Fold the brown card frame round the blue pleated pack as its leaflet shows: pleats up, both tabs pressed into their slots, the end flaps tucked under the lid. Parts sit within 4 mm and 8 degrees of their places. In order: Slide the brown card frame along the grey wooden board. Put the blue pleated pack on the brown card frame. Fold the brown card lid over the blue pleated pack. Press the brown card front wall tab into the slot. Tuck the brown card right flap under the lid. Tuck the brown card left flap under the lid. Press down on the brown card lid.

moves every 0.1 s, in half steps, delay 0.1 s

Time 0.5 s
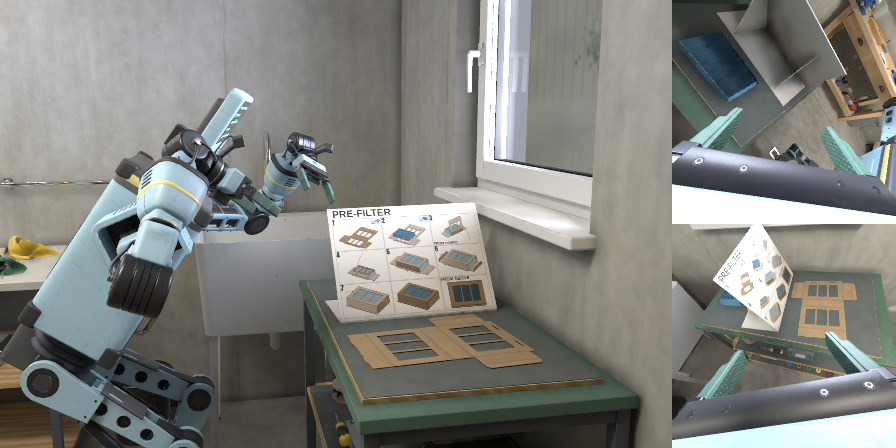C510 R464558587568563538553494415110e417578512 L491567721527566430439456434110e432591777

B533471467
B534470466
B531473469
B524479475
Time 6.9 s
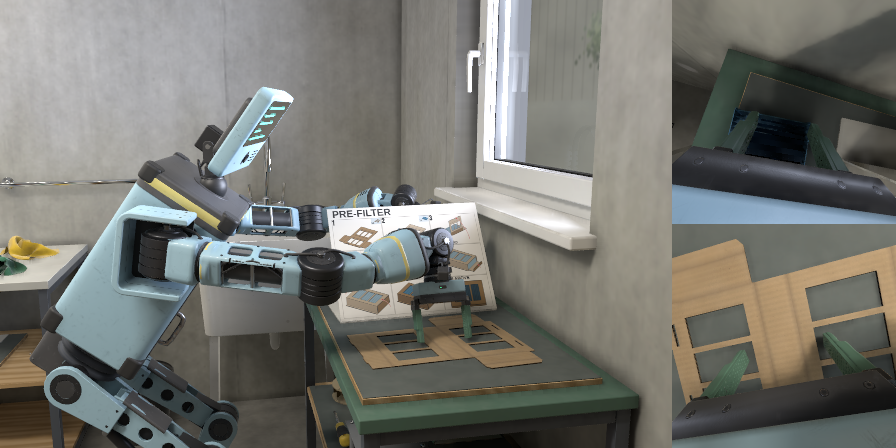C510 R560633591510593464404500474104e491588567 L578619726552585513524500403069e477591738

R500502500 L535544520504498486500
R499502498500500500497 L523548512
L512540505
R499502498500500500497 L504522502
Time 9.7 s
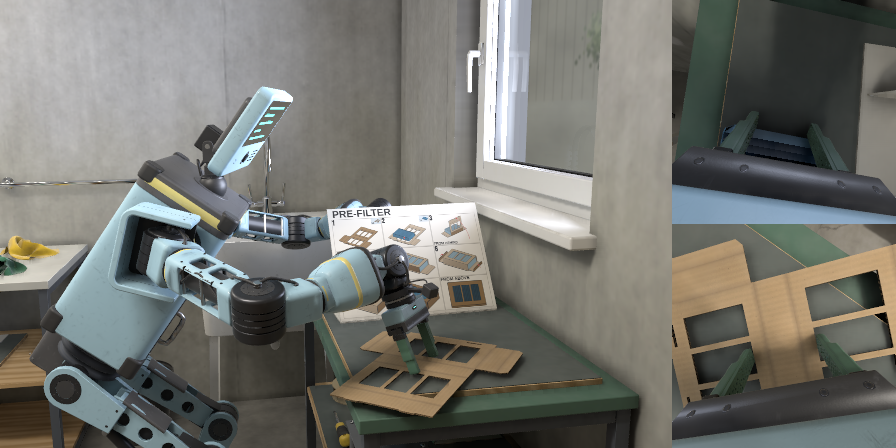C510 R544633553536591482456500410086e464590515 L549630718538592504509500400069e464601754

R486498459499468498500 L454500489499506511500
R486498462500468497500 L455502490499506511500
R488500463502470499500 L455502490499508511500
R488500463500470500500 L454502492499508511500
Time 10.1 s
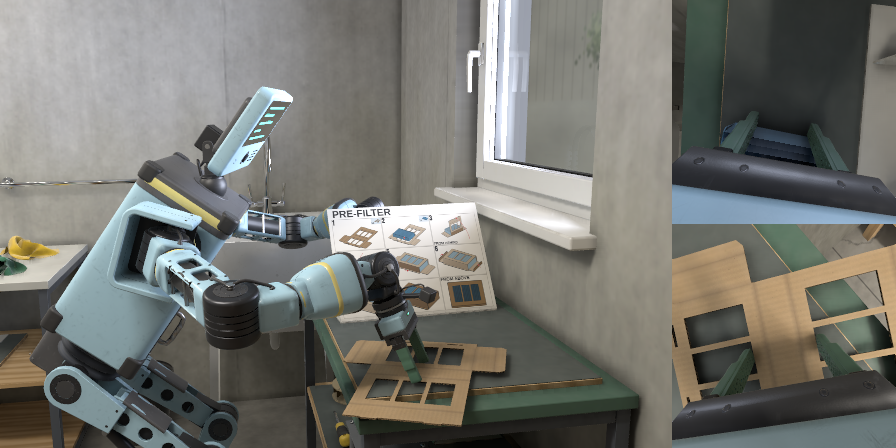C510 R541633545540591491479500402086e454589507 L539630716531595501504500400069e461601757

R487498466499468498500 L455502493501506510500
R487498469500468497500 L458502494501506510500
R487500469500468497500 L465502496499504511500
R488500471499468498500 L477500498499502511500
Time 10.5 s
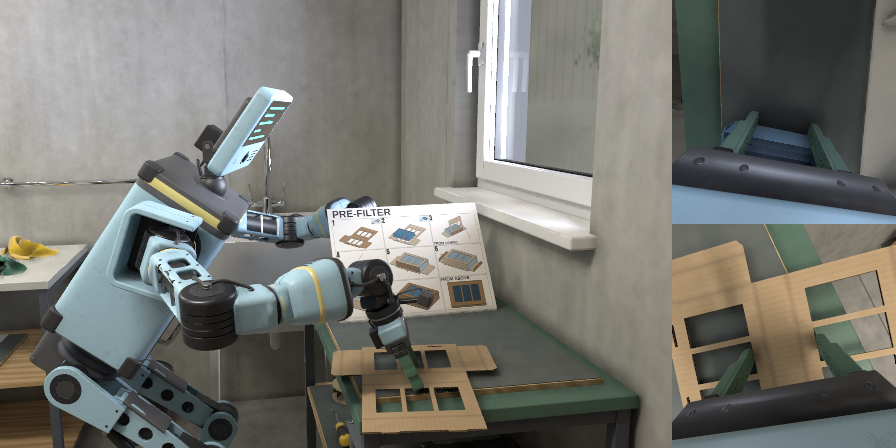C510 R538633538542591501503500400086e446587502 L530630715524597500500500400069e459601759

R490498479499476498500 L496494498
R494500487500484500510 L512486498
R498500494 L514470498
R500496497500498500512 L511458501
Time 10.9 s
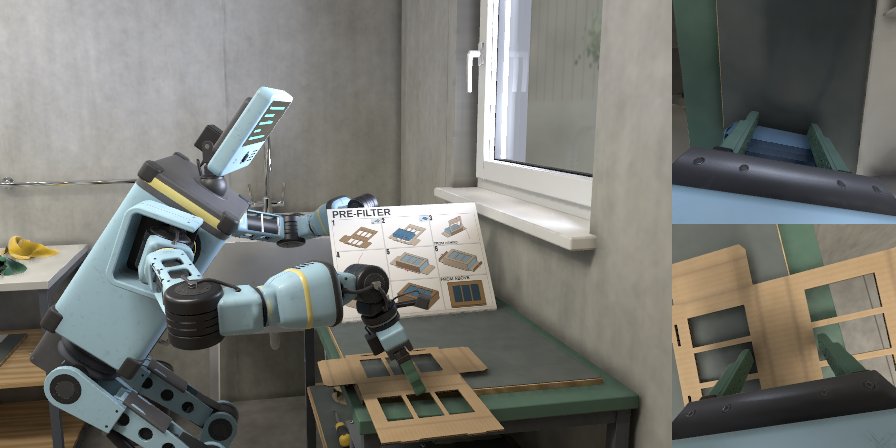C510 R536632534542591507517500401096e442586500 L531627714521598500500500400069e461600758

R499482498 L506468500e509478498
R497470500
R500476500
hold
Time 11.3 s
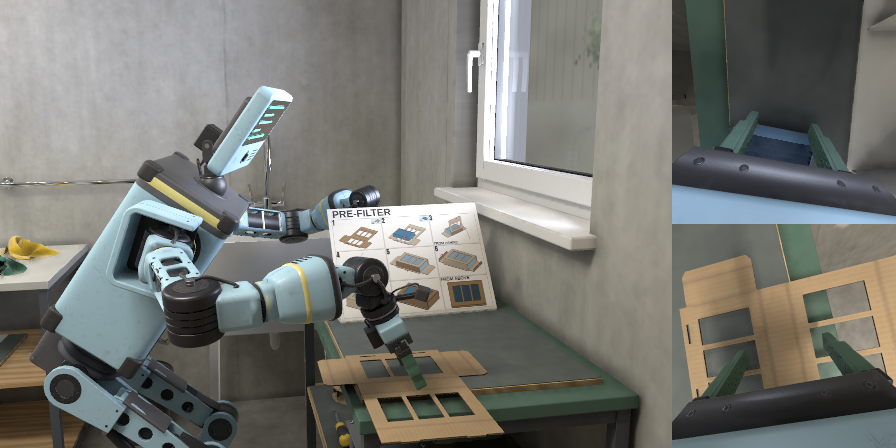C510 R536628534542591507517500401102e442585500 L531622714521598500500500400069e462597758

hold
hold
L500498500
R500494500 L500494500
R500484500e498490501 L500484500e499484498
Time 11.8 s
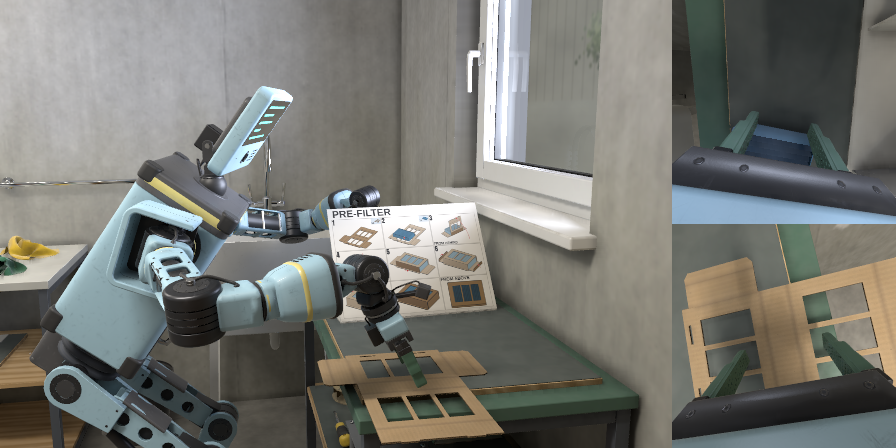C510 R536627534542591507517500401102e442585500 L532622714521598500500500400069e462597758

R500472500e498484501 L500472500e497472497
R500464500e498476504 L500462500e497462497
R498458501500500500500e500474503 L500458500e497458497
R500448500e501472504 L500448500e499454496
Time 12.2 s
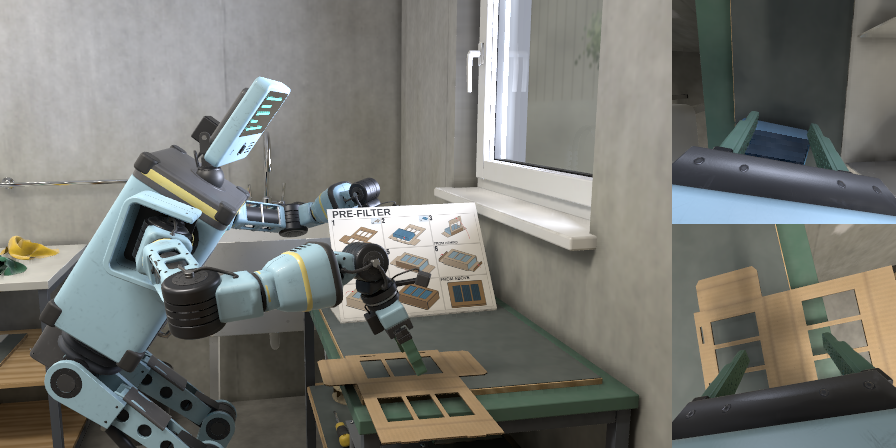C510 R536619534542590507517500401102e442580501 L532614714521598500499500400069e462589757

R500448500e501470504 L500448500e499454496
R500454500e501468504 L500454500502500499500e497456497
R500458500e500468503 L500460500e496458498
R500460500e500468503 L500458500e496458498
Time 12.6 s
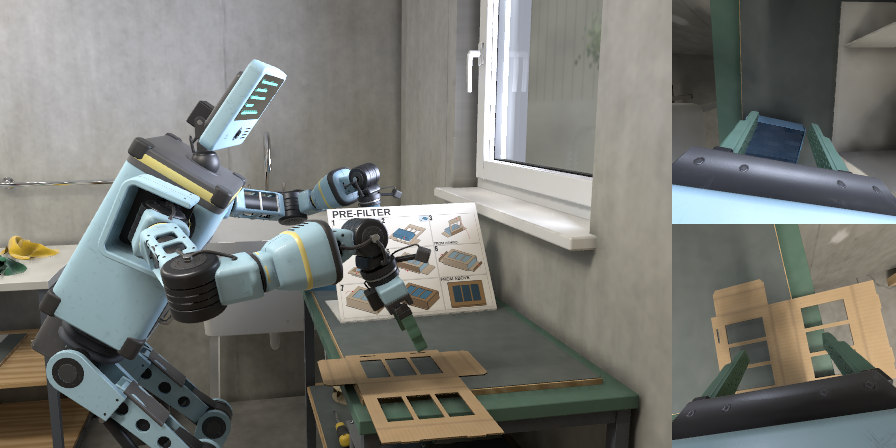C510 R536608534542590507517500401102e442573502 L532603714522598500499501400069e461579756

R500462500e500468503 L500460500e496460498
R500458500e500468503 L500458500e496458498
R502458499e500468503 L500460500e496458498
R502460499e498468504 L500460500499500498500e496460498
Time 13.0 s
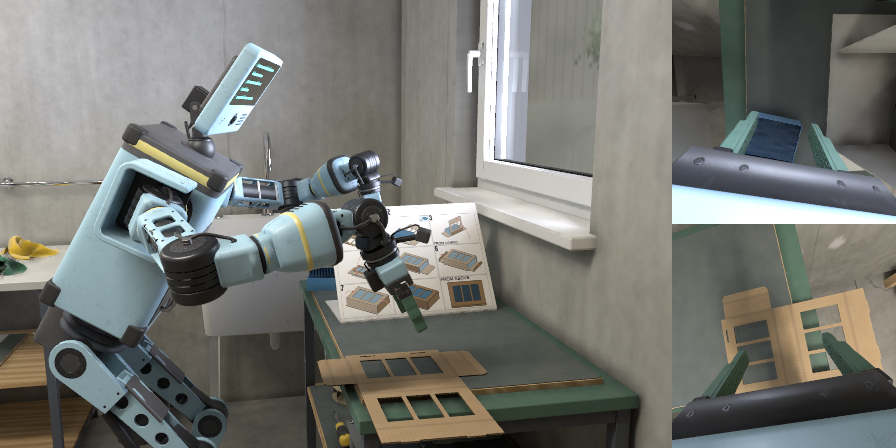C510 R536599534542590507517500401102e443566503 L532594714522598500499501400069e461569756

R500462500500500500500e498466504 L502462499e495460497
R501456502e497462503 L503456500e495454497
R500456500e498462504 L500456500e496452495
R500456500499500498500e497462505 L500456500e495452497
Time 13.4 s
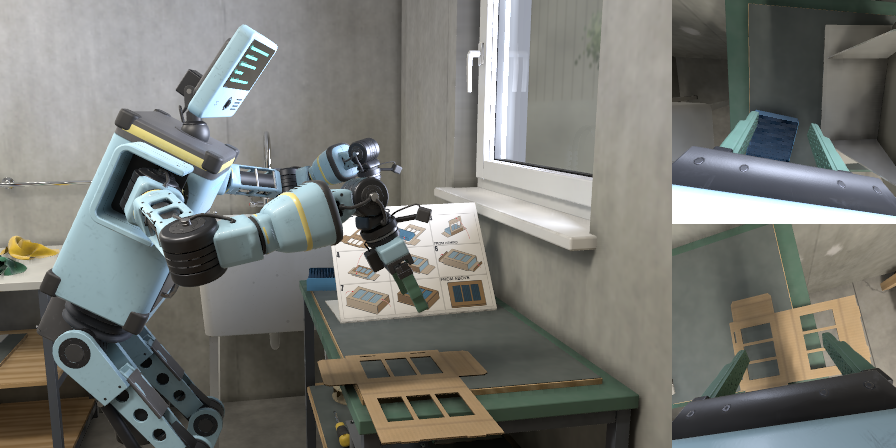C510 R536590534542590507517500401102e442558504 L532585714522598500499500400069e460560755

R500456500e495460504 L500456500e493450495
R500458500502500499500e497460505 L498458501e492450496
R500458500e497460505 L498458501e490450495
R500458500e496460508 L500458500e491448492
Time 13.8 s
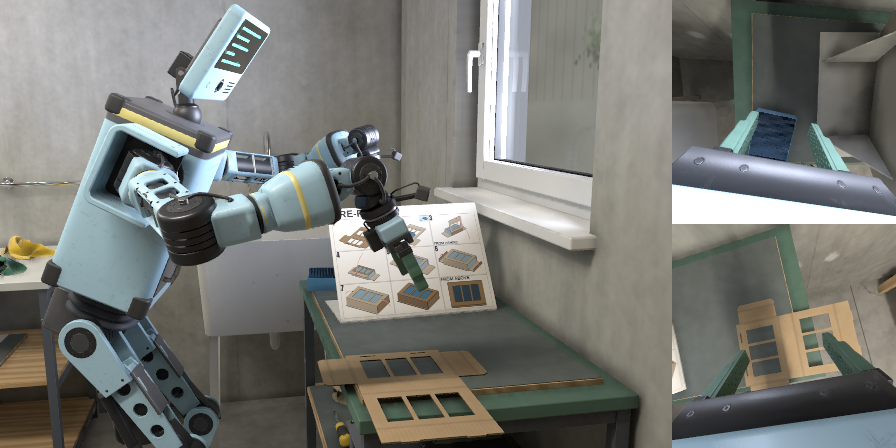C510 R536580534543590507517500401102e442549505 L532575714522597500499500400069e458549754

R500458500e498458510 L500458500e489446491
R498460501e496458511 L500458500e488446492
R497468500498500501500e496462511 L500468500e487450490
R500480500e496468514 L500480500e487456488
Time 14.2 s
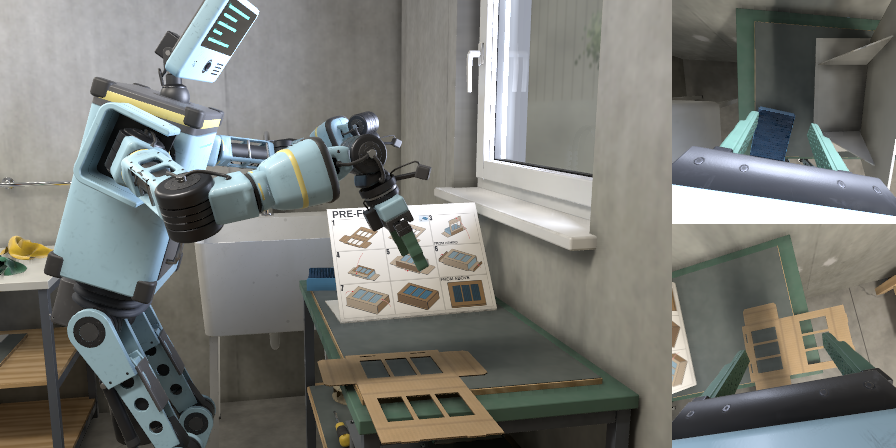C510 R536572534543590507517500401102e441540507 L532566714522597500499500400069e456537752

R500492500500500503500e496480514 L500492500500500503500e487468488
R500504500e501496510 L500504500e494486492
R499510498
L500500500
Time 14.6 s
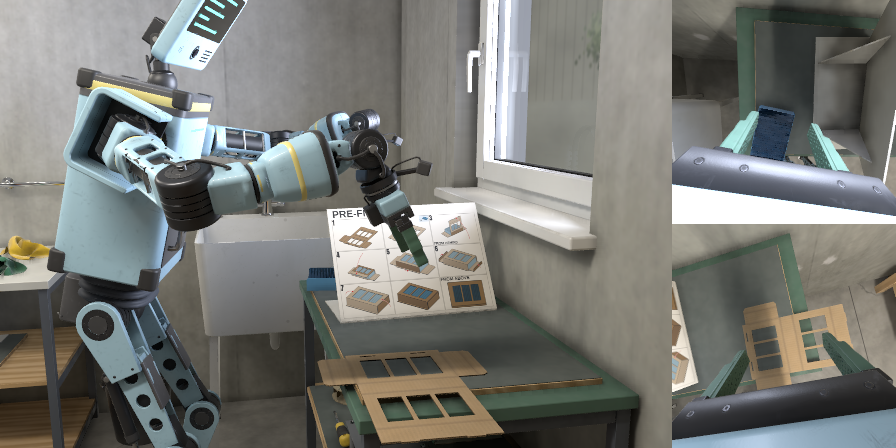C510 R536573534541591507517500401102e440538509 L531568714520598500499500400069e454534750

hold
R500494500500500500500
hold
B496503502
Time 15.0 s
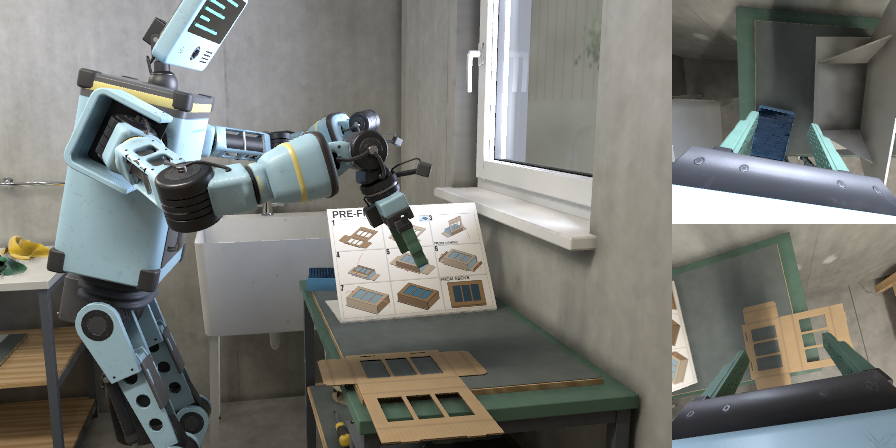C510 R536572534542591507517500401102e440538509 L531567714521598500499500400069e454533750

B489509507
B481517512
B473523517
B467528520
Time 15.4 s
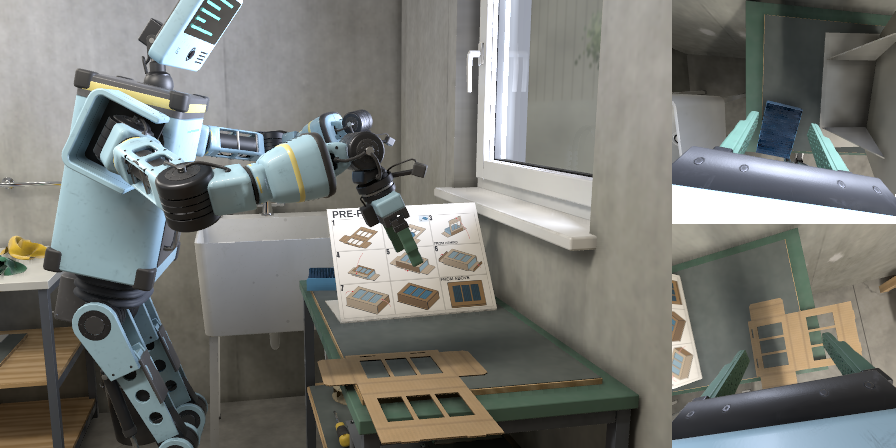C510 R532572545541591509520500402102e437538517 L522567725521598501503500400069e443533758

R497494503 B463531522
B462532523
B463531523
B466529522
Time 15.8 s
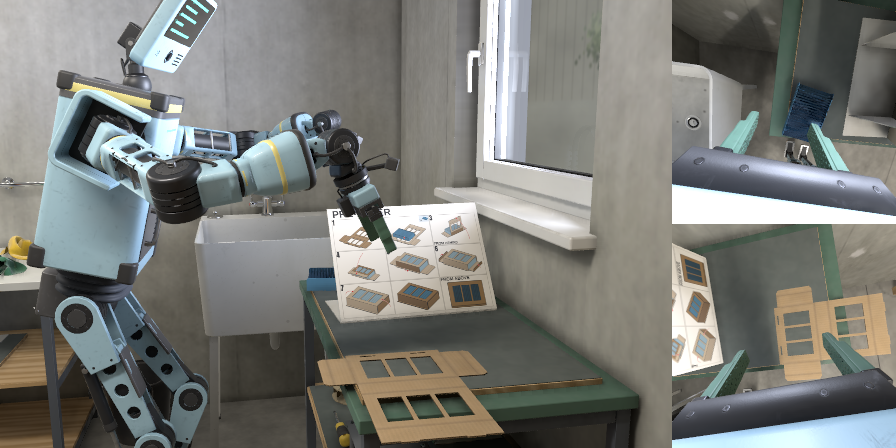C510 R521572569541591511527500404102e428538534 L498566747521598502510500400069e417533775

B471524518
B478518513
B486512509
hold
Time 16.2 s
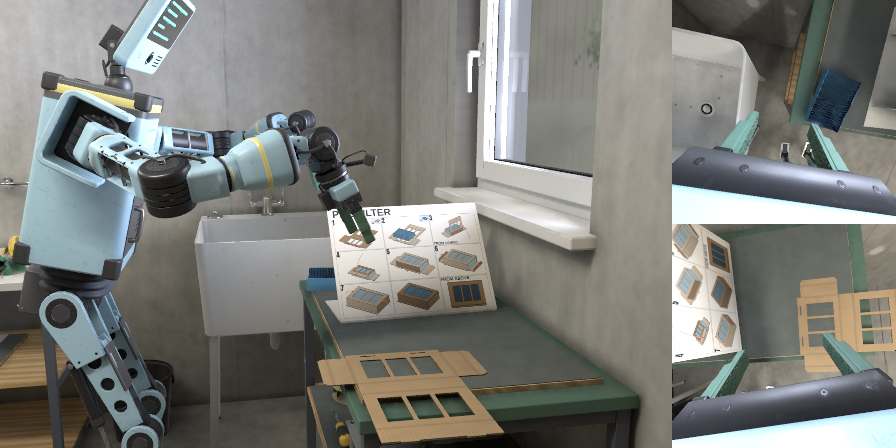C510 R512571583540591513531500405102e422538544 L481566760521598503514500401069e400533784

hold
hold
hold
hold
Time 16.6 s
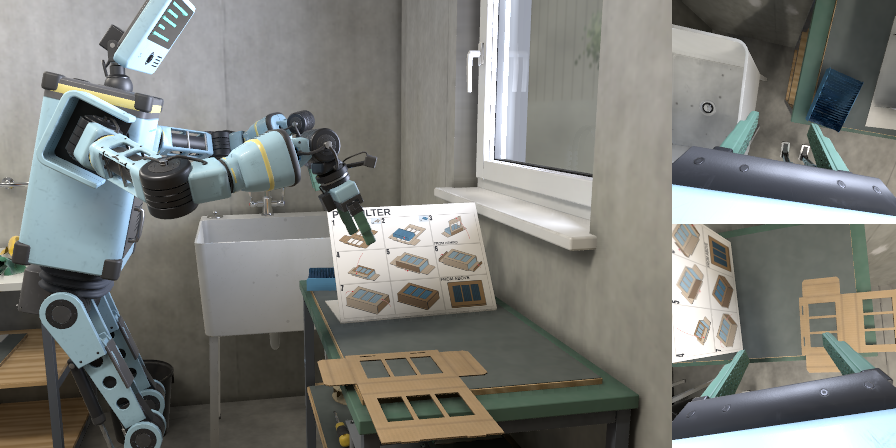C510 R514572582540591513531500405102e422538544 L483566760521598503514500401069e401533784

hold
hold
hold
R500500500
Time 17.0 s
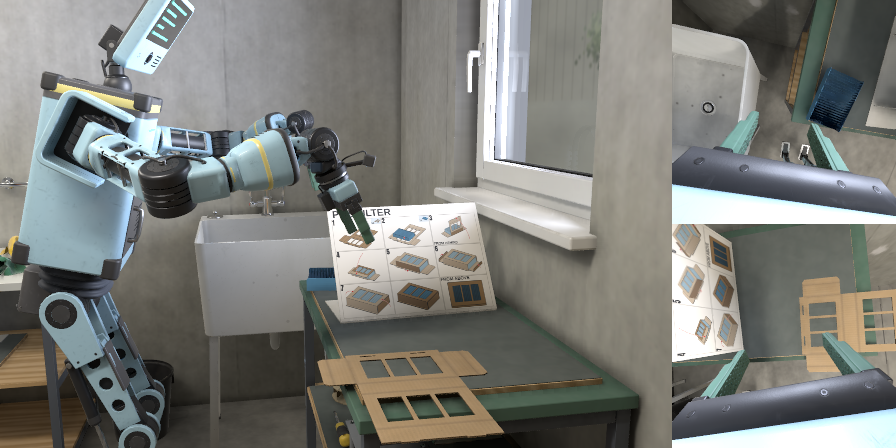C510 R513572583540591513531500405102e422538544 L482566760521598503514500401069e400533784

hold
R498500504 L500502500
R487506522500504500500 L505514496500502497500
R472512544500506497492 L511526491500502494493
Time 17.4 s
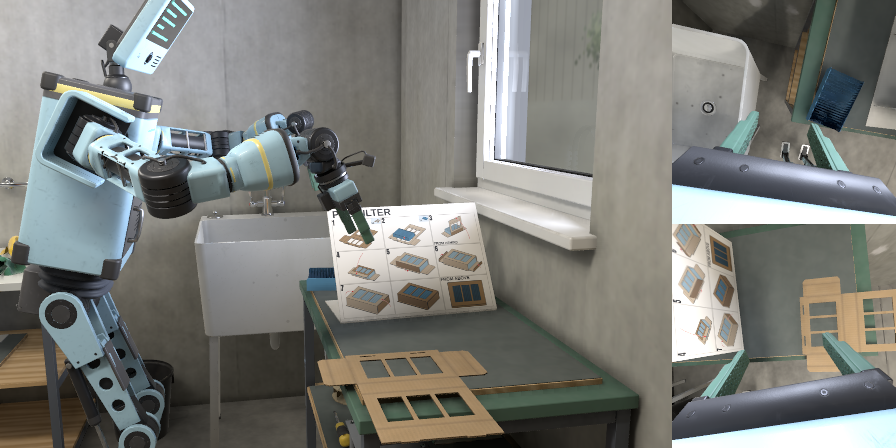C510 R512572585541591513530500405102e422538544 L483567760522598503513500401069e400534784

R457518567500508497500 L514538486501504492500
R447522583500508497489 L514546483499504490490
R445524590500506497500 L517550483501504492500
R448524591500506497489 L519550482501504492491
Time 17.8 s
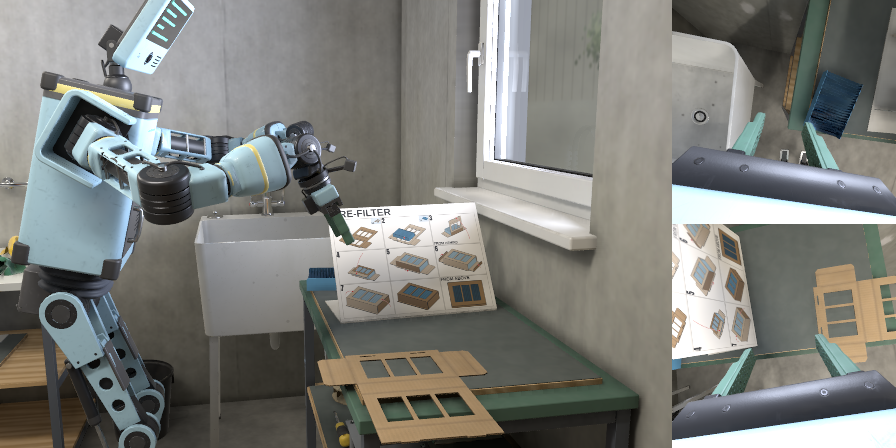C510 R501576602544589511525499403084e421542544 L486577756528596503511500401053e400539783

R450524592500508500500 L520548480501502492500
R451524591500508500488 L520546480501502492491
R454524594500508497500 L522546479499504490500
R456524594500508497489 L522546479499504490491
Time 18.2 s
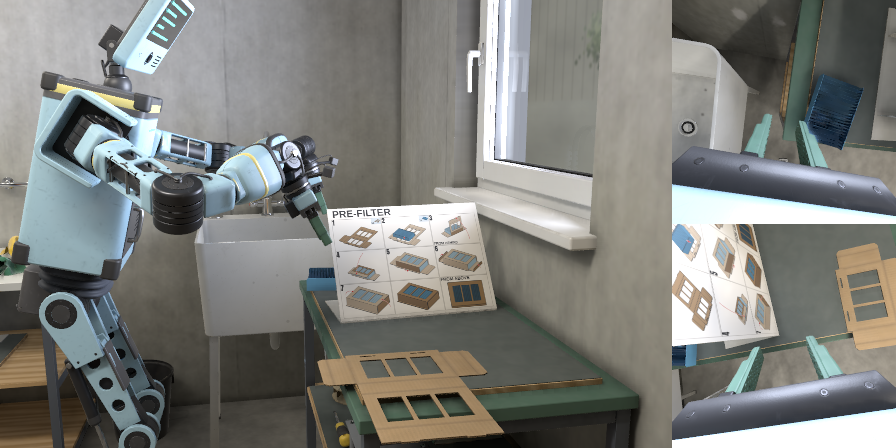C510 R491582622546588508519499402060e426549552 L490588752534594502509499400035e400544781

R456522597500506497500 L522544476501504492500
R459522597502506499489 L523544475501504492491
R463522596502508499500 L520546478501504492500
R466524599500508497489 L517550480501502492492
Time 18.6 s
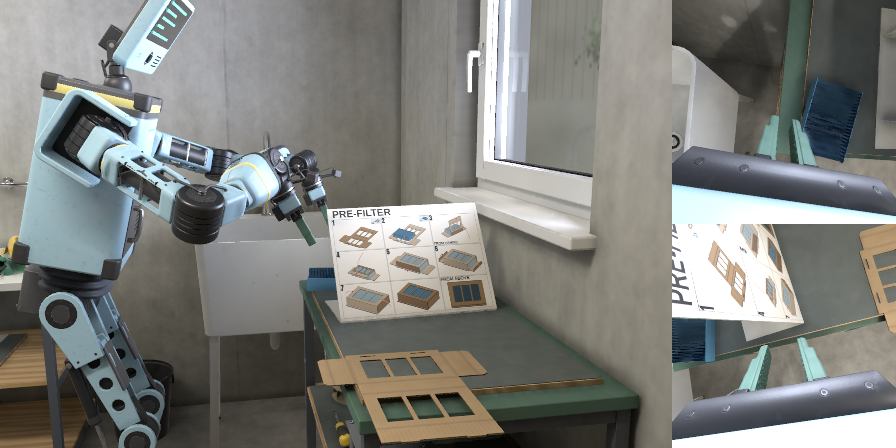C510 R483586640548588507514500401038e431554563 L495596747539592501506499400017e402548777

R471524603500508497500 L516550484501502492500
R478524602499508498489 L514550488501504492493
R487530602500506497500 L512552490499504490500
R499540598500506497491 L511554491499504490500
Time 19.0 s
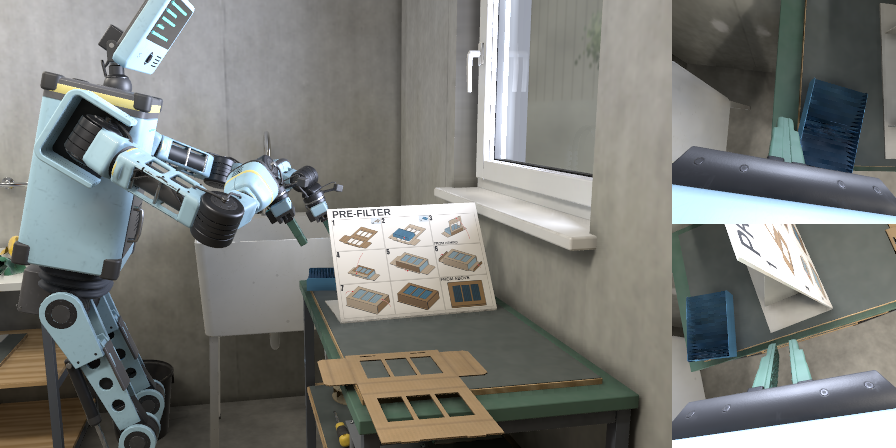C510 R477592665550586503507499400016e437561589 L498609744545589501503499400000e402555773

R515552589500508497500 L508554491501504492500
R533558579500508497495 L506550492501502492500
R548566564502506499500 L506540495501502492500
R558570550503506497500 L505526496501504492500
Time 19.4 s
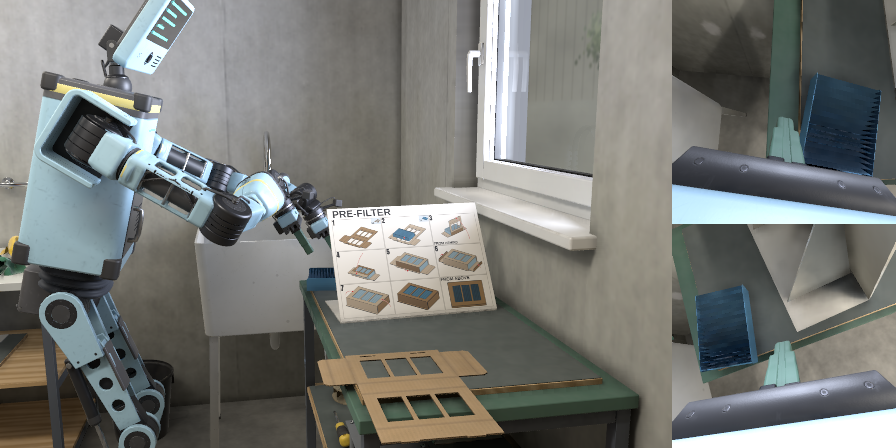C510 R483605683552586500502499400000e436564608 L500620742551586500501500400000e400560770

R568572537 L503512497
R572570526502502499500
R561556514
R542540506
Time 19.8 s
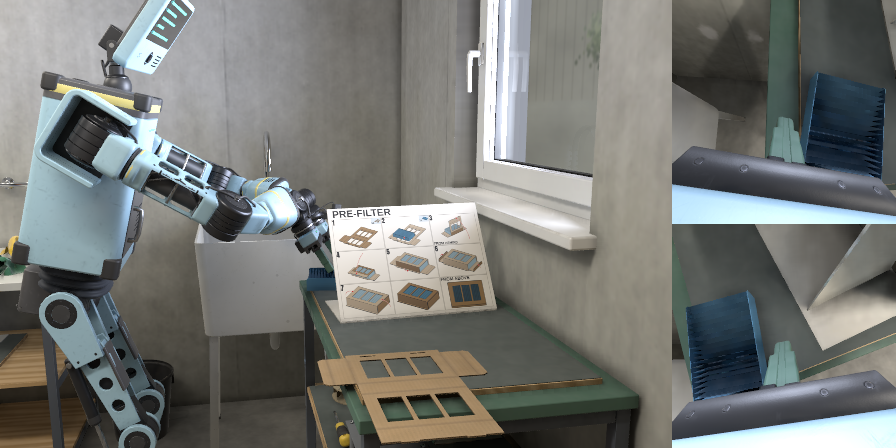C510 R497619690553585499499499400000e434564621 L500621742553585499500500400000e400561770

R523520502
hold
hold
hold
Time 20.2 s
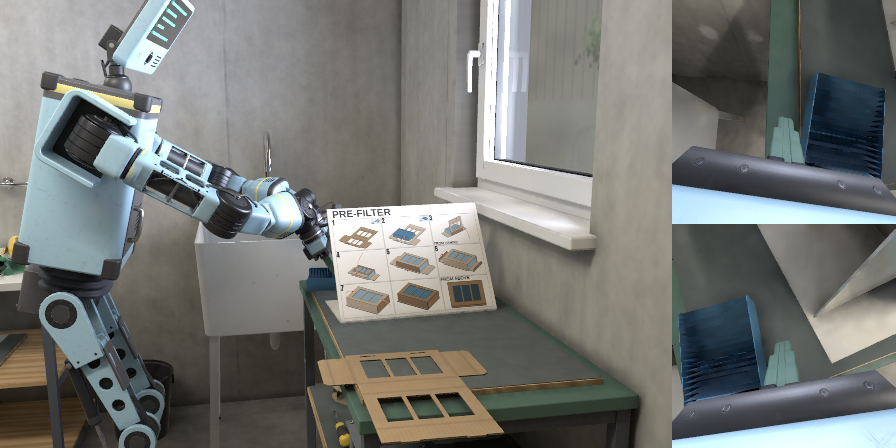C510 R500621690553585499500500400000e434563623 L500621742553585499500500400000e400561770

R503518503500500500515 L502518499500500500515
R504534507500498500530 L500536497502500499530
R502538509 L500540497
R502528506499498498521 L500530497500498500521
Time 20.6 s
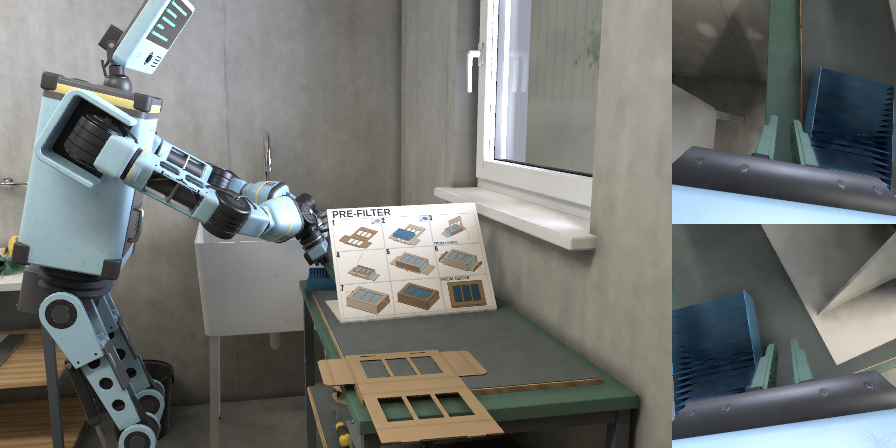C510 R501627691553585500500500400030e432564626 L500627742553585500500500400030e400563768

R501518510 L502520490
R500512513 L501514486
R500506516 L500506487
R500502516 L498504486
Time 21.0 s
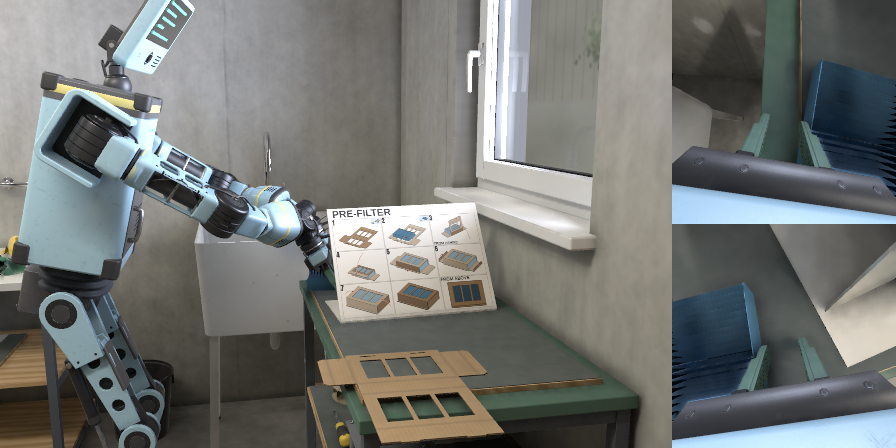C510 R501630693553585499501499400039e431564631 L501630740553585501501500400040e401564765

hold
R499498511503498500500 L500500487
R499482511 L500486487
R498462510 L498466488499502498500
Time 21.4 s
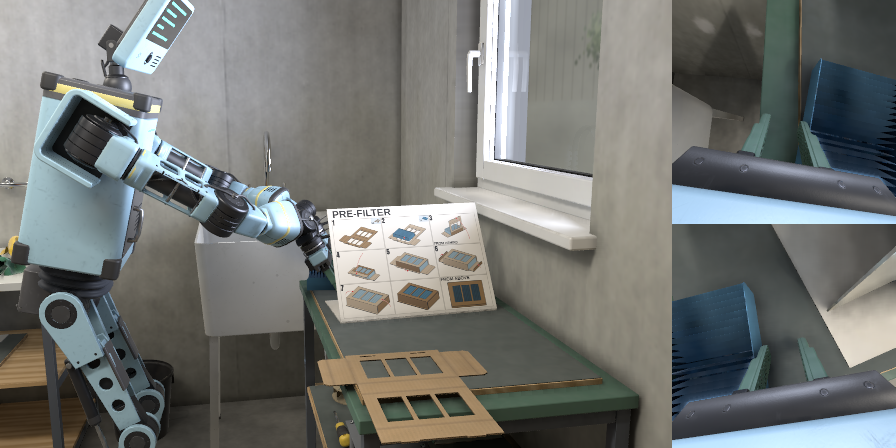C510 R501630693553585500501499400039e431564631 L500630740553585501501501400039e401564765

R499428508502498496500 L498432486499500496500
R498406507502496493500 L493410482499498493500
R497398503504494492500 L490398479498496491500
R494398500504494492500 L488400476498496491500
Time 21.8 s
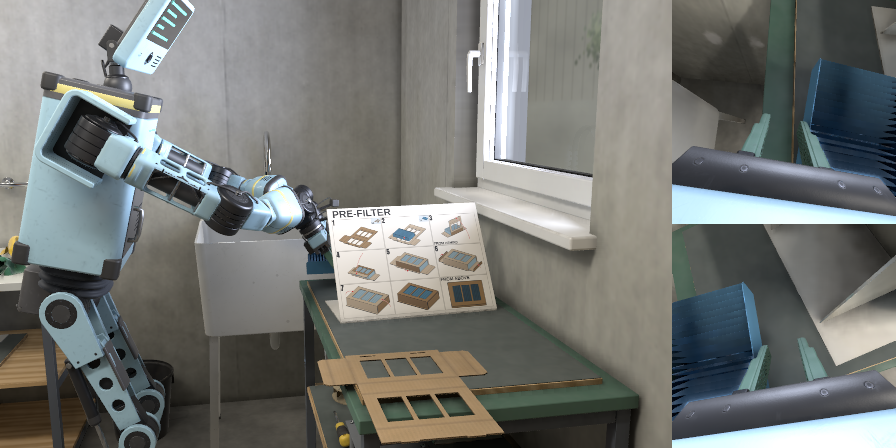C510 R501611693557582502504499400039e436561622 L499612739556583503504501400039e399560772

R493398495502494493500 L487400472499498493500
R491398492502494493500 L484402469499498493500e505468519
R488400489504494492500 L480400464499496490500
R486402486504494492500 L478402461499496490500
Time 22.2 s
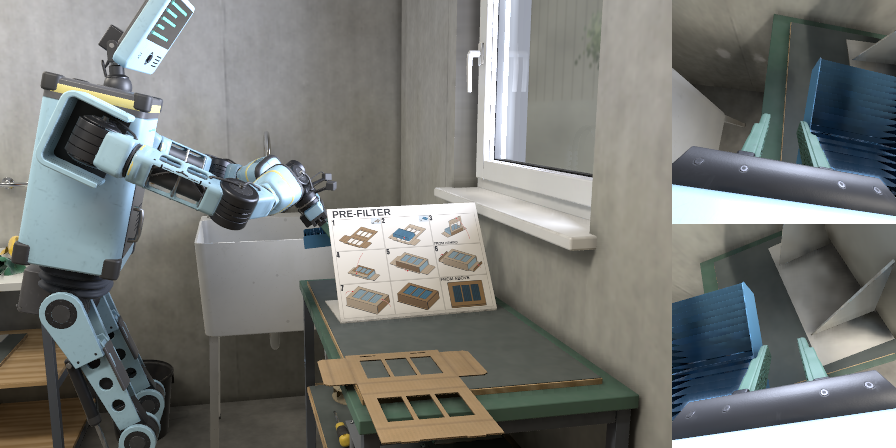C510 R499590689562579505508500400038e441556613 L496591735561579506508501400039e399553777

R483402483502494493500 L478404458499498493500
R482402479501494492500 L475404455499498493500
R479406476501494492500 L472408451498498491500
R477408472504494492500 L469410448498498491500
